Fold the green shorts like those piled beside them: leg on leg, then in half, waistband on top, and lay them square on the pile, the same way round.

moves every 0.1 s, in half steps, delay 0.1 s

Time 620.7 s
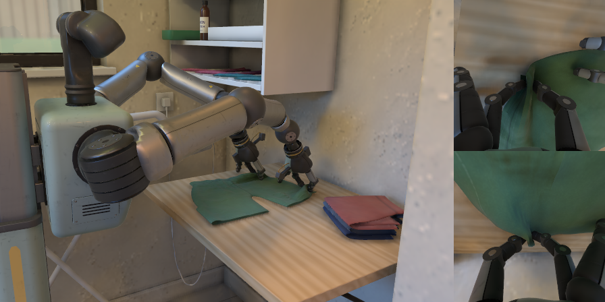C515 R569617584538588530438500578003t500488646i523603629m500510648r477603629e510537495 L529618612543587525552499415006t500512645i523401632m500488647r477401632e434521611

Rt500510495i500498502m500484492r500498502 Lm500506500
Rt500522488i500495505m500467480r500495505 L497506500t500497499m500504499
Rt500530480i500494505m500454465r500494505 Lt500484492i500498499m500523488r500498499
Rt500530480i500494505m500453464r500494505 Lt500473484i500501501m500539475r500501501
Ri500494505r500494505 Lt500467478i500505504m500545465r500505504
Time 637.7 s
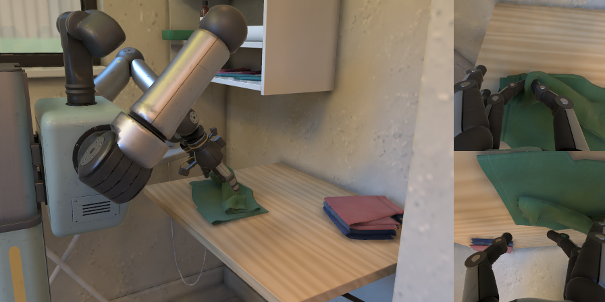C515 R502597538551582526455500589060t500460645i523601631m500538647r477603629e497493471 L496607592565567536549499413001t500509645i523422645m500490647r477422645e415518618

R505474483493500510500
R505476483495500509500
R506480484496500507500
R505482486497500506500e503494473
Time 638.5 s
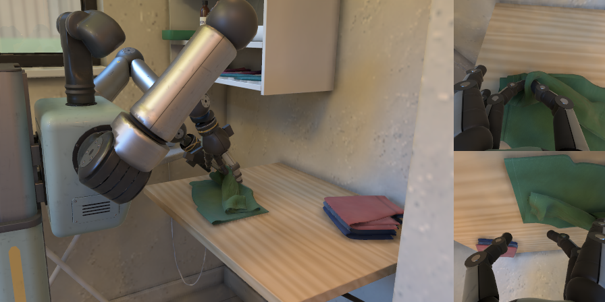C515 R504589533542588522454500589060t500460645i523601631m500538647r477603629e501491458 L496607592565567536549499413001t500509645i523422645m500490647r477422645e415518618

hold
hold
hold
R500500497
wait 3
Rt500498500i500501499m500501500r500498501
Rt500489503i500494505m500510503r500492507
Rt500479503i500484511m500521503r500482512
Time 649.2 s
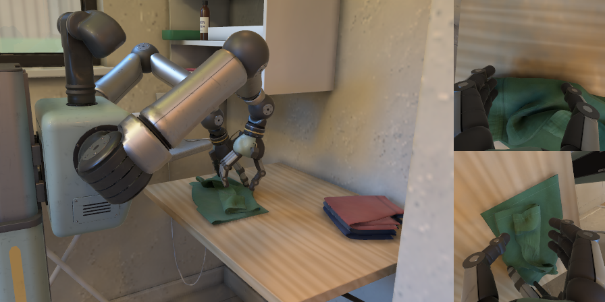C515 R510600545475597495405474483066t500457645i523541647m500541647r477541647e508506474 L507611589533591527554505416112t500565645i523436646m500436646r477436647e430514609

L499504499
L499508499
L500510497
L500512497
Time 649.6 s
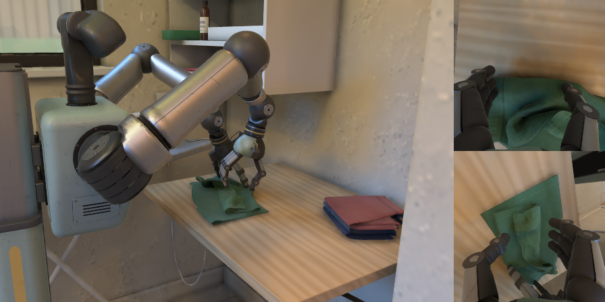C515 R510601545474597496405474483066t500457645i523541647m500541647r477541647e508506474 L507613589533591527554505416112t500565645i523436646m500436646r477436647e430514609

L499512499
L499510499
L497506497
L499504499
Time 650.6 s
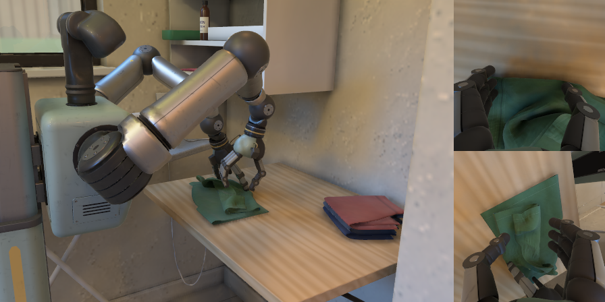C515 R510601544474597496405474483066t500457645i523541647m500541647r477541647e508506474 L507615589533590526554505416112t500566645i523436646m500436646r477436647e431516610

hold
Lt500499500
hold
Lt500499501
hold
Lr500501500
Lt500498501
R499502499
R497506500
R496510502
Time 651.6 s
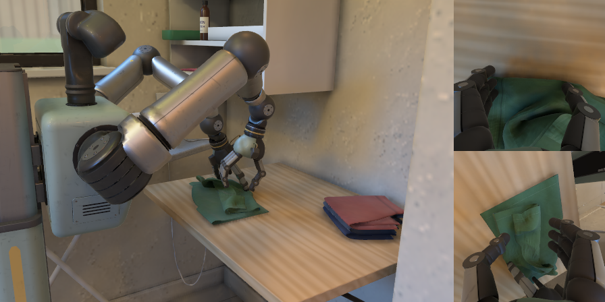C515 R510601545474597496405474483066t500457645i523541647m500541647r477541647e508506474 L507615589533590526554505416112t500566645i523436646m500436646r477436647e431516610

R496510504 Lt500498501
R496512504
R497514503
R497516503
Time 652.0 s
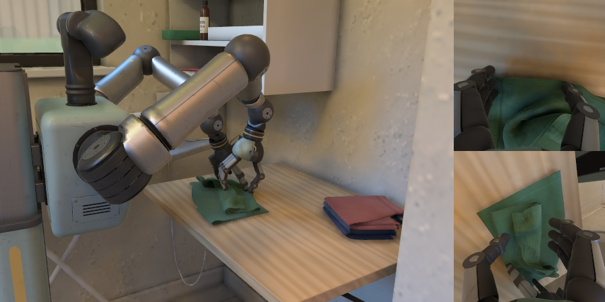C515 R509604546474597495405474483066t500457645i523541647m500541647r477541647e509508475 L507615589534590526554505416112t500566645i523436646m500436646r477436647e431516610

R497516503
R496516502
R496518502
R494520500e500508511
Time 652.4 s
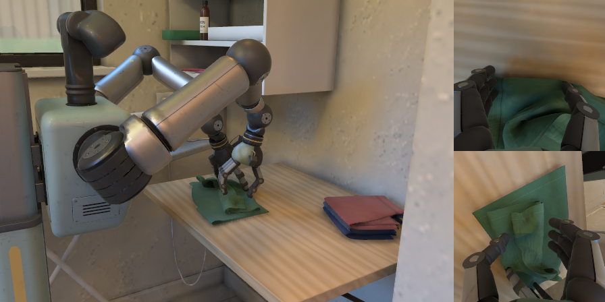C515 R509608547474597496405474483066t500457645i523541647m500541647r477541647e510510477 L507615589534590526554504416112t500566645i523436646m500436646r477436647e431516610

R493520499 Lr500500499e507508501
R490514496
R488508495
R486502495 Lt500498500r500500501
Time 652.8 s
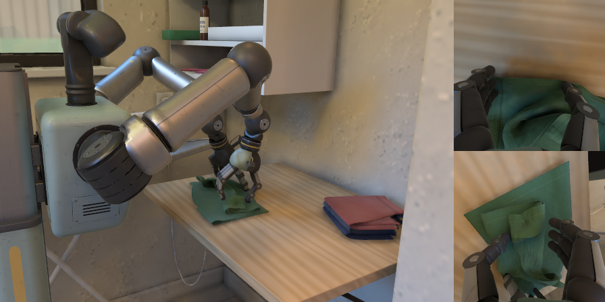C515 R507611547475597496405474483066t500457645i523541647m500541647r477541647e510511478 L507615589534590526554504416112t500566645i523436646m500436646r477436646e431517610

R483500495 Lr500500501
R483498495
R481498494 Lt500499500
R481498494
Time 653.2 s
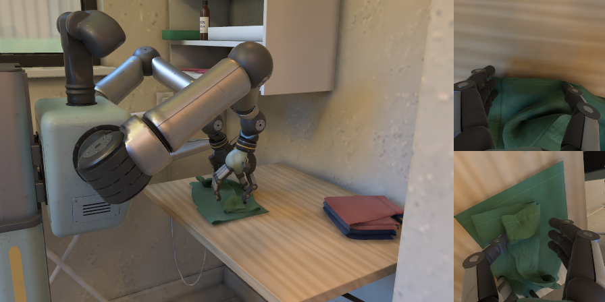C515 R504612546475597496405474483066t500457645i523541647m500541647r477541647e510511477 L507615589534590526554504416111t500565645i523436646m500436646r477436647e431517610

R481498494
R481498494
R483498495
R484500496 Lt500500501
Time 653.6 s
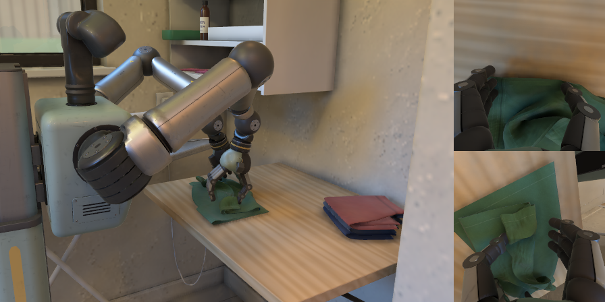C515 R500612545475597496405474483066t500457645i523541647m500541647r477541647e511511476 L507615589534590526554504416111t500565645i523436646m500436646r477436647e431517610

R486500495500498500500
hold
Lt500499500
hold
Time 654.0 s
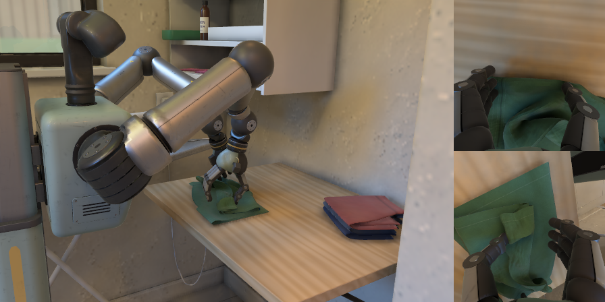C515 R498612545475597495405474483066t500457645i523541647m500541647r477541647e511511475 L507616589534590526554505416112t500566645i523436646m500436646r477436647e431517610

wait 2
Rt500504500i500496500m500497500r500497500
R501496499500502500500t500505500i500495500m500495500r500495500
Rt500505500i500495500r500495500
R501496499t500505500i500495500m500495500r500495500
R501496499t500505500i500495500m500495500r500495500
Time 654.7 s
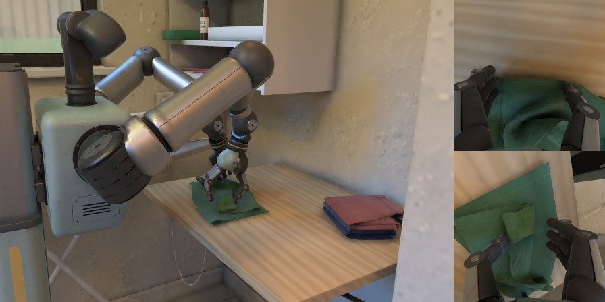C515 R498611545475597496405474483059t500460645i523537647m500537647r477537647e511511475 L507616589533590526554505416112t500566645i523436646m500436646r477436647e431517610

R501496499t500505500i500495500m500494500r500495500
R501496499t500505500i500495500m500494500r500495500
R503496497t500505500i500495500m500494500r500495500
Rt500505500i500495500m500494500r500495500
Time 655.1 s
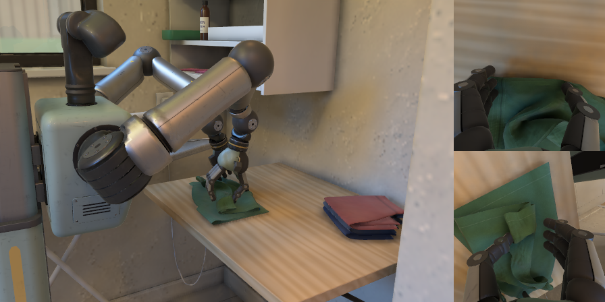C515 R498611545475597495405474483048t500465645i523531647m500531647r477532647e511511475 L507616589533590526554505416112t500566645i523436646m500436646r477436647e431517610

R501496499t500505500i500495500m500494500r500495500
R503498500t500505500i500495500m500494500r500495500
R506500500t500505500i500495500m500494500r500495500 Lr500499499
R507502498t500505500i500495500m500494500r500495500
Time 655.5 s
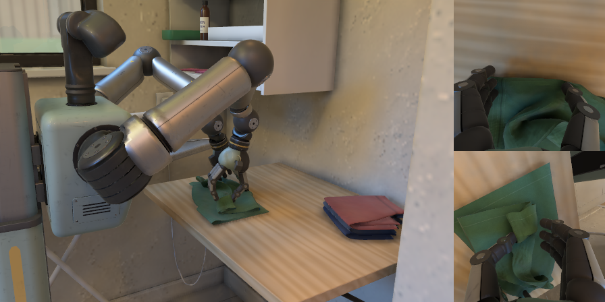C515 R499610545475597496405474484036t500471645i523525647m500524647r477526647e511510475 L507616589533590526554505416112t500566645i523436646m500436646r477436647e431517610

R506500500t500505500i500495500m500494500r500495500
R504500498t500505500i500495500m500494500r500495500
R504500498t500505500i500495500m500494500r500495500
R506500500t500505500i500495500m500493499r500494500
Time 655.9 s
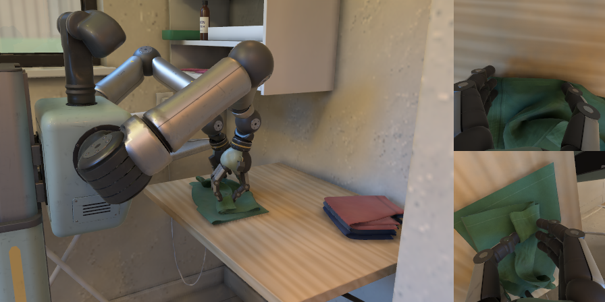C515 R501611545475597495405474483023t500476645i523520647m500517647r477520647e511511476 L507616589533590526554505416112t500566645i523436646m500436646r477436646e431517610

R506500500t500505500i500495500m500493499r500494500 Lr500500501
R506502500t500505500i500495500m500494500r500494500
R506502497t500505500i500495500m500495500r500494500
R506500497t500505500i500495500m500495500r500494500
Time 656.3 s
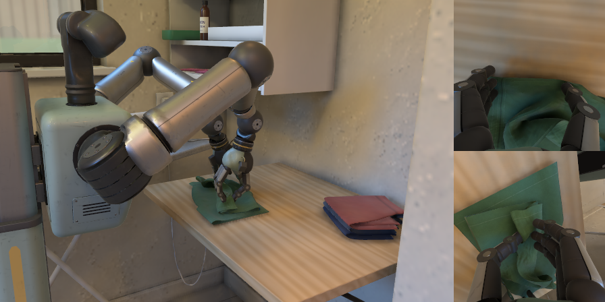C515 R502611546475597496405474484011t500481645i523514647m500510647r477513647e511511476 L507616589533590526554505416112t500566645i523436646m500436646r477436647e431517610

R506500500t500505500i500495500m500494500r500494500
R504500498t500505500i500494500m500494500r500494500
R503500497t500505500i500494500m500494500r500494500
R501498499t500506500i500494500m500495499r500494500
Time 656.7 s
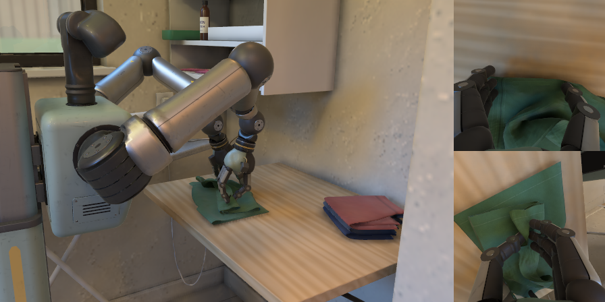C515 R503612546475597495405474483001t500486645i523508647m500505648r477507647e511511476 L507616589533591526554505416112t500566645i523436646m500436646r477436647e431517610

Rt500507499i500494499r500495499
Rt500509496i500496498m500492496r500496498
Rt500521489i500491495m500485493r500490495
Rt500531481i500486492m500479489r500486492
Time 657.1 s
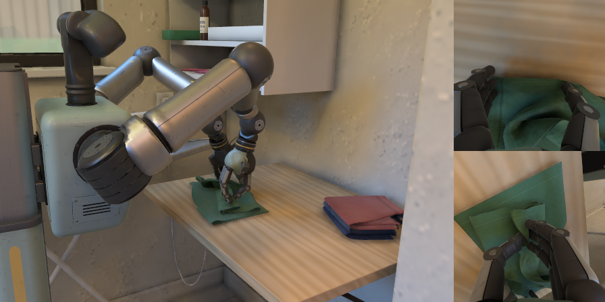C515 R504612546475597495405474483001t500487646i523502646m500506649r477501646e511511476 L507616589533591526554505416112t500566645i523436646m500436646r477436647e431517610

Rt500533479i500487493m500477488r500486492
Rr500491495
Rt500527482i500497499m500473487r500496498 Lr500500499
Rt500522485m500470486r500499500
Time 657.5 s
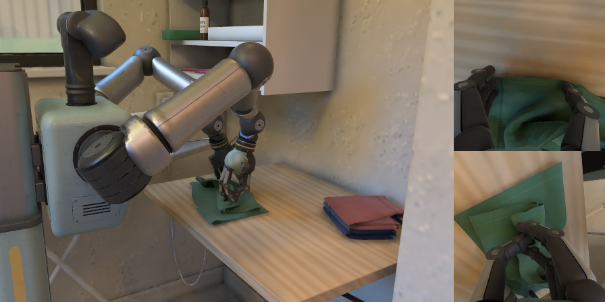C515 R504612546475597495405474483000t500498642i523488639m500512651r477487639e511511476 L507616589533591526554505416112t500566645i523436646m500436646r477436647e431517610

Rt500518487
Rt500518488
hold
R498494496501498496500
R495488493501498490500i500499500r500499499
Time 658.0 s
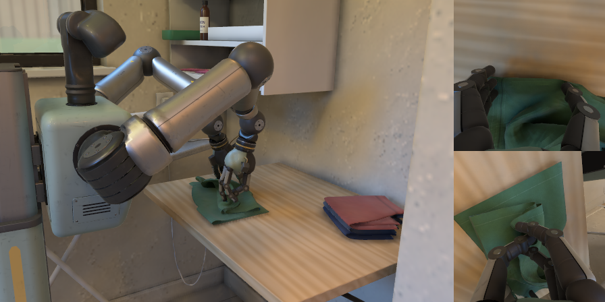C515 R504612546475597495405474483000t500502640i523488639m500514651r477486639e511511476 L507616589533591526554505416112t500566645i523436646m500436646r477436646e431517610

R494486492501496487500 Lr500500501
R493486490502496486500t500519487
R493484490504496484500r500499500
R491482489505496483500
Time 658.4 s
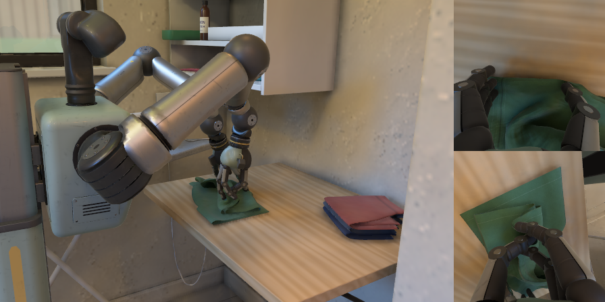C515 R503609545484599496403484480000t500502640i523487639m500514651r477486639e508508475 L507616589533591526554505416112t500566645i523436646m500436646r477436647e431517610

R490484488504494481500i500499500m500468485
R490486488504494481500e479472494
R488490486505494480500e479472494
R488494483505492480500t500519486i500499499e481476494
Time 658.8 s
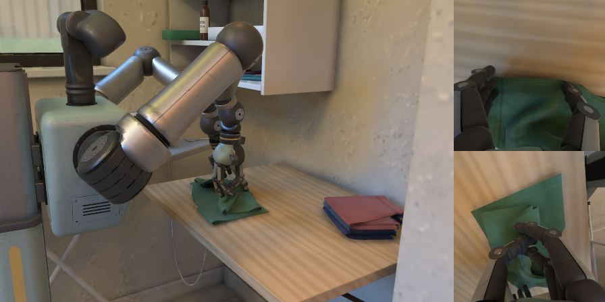C515 R501606543499600499403498476000t500502641i523486639m500514651r477486639e505501473 L507616589533591527554505416112t500566645i523436646m500436646r477436647e431517610

R485496481506492479500
R484498479506494479500t500520486
R482500478506494479500t500521486
R482500478508492480500
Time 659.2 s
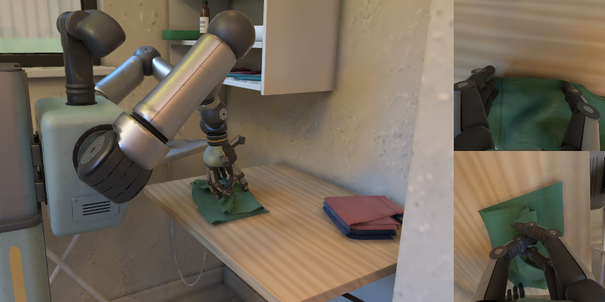C515 R498605539515599504405515471000t500502641i523486638m500515652r477486639e500496471 L507616589533591527554505416112t500566645i523436646m500436646r477436647e432517610

R483502477506492481500 Lr500499499
R483502477506492481500
R483502477506492481500
R485502478506494481500
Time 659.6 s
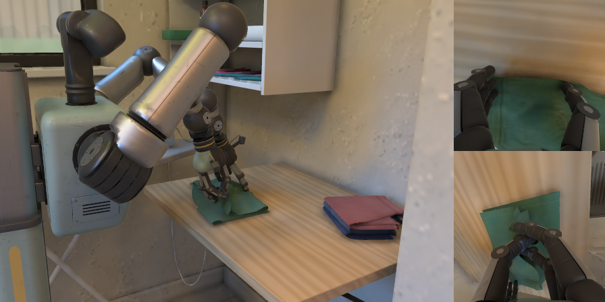C515 R495606535528595511411530467000t500503641i523485638m500516652r477486639e496493471 L507616589533591526554505416112t500566645i523436646m500436646r477436646e432517610

R485506481506494481500
R489510482506494484500e475492515
R489512482507494487500
R489514482505494488500
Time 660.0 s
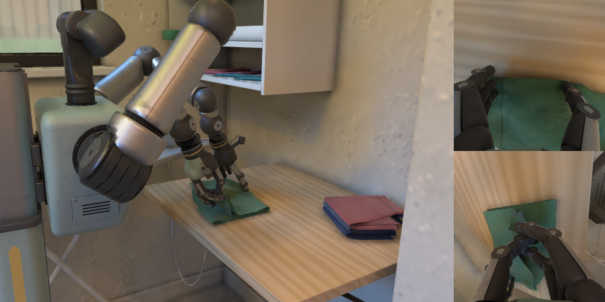C515 R492608531540590517417543465000t500503641i523485638m500516652r477486639e491490473 L507616589533591526554505416112t500566645i523436646m500436646r477436646e432517610

R489514485505494488500 Lr500500501
R492512488504494490500
R493510490502496491500
R494508492503498494500
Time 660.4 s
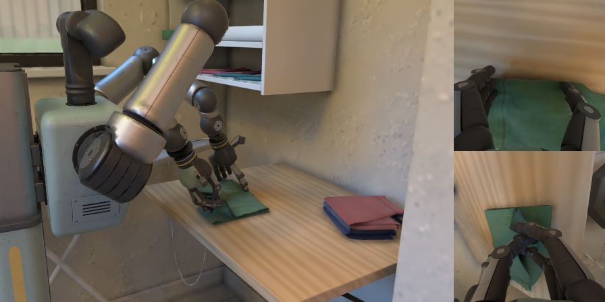C515 R491611529546586522422551462000t500503641i523485638m500516652r477486639e487490478 L507616589533591526554505416113t500566645i523436646m500436646r477436647e432517610

R495504493
R498500496501500499500 Lt500498501
R498498496
hold
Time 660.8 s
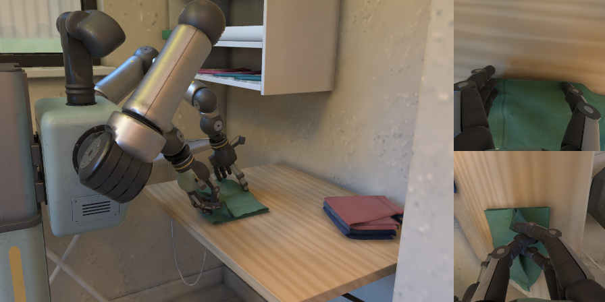C515 R490612529548585523424553463000t500503641i523485638m500516652r477486639e485491480 L507616589533591527554505416113t500566645i523436646m500436646r477436647e432517610

hold
hold
Lr500500499
Rt500516489i500503502m500470487r500503501
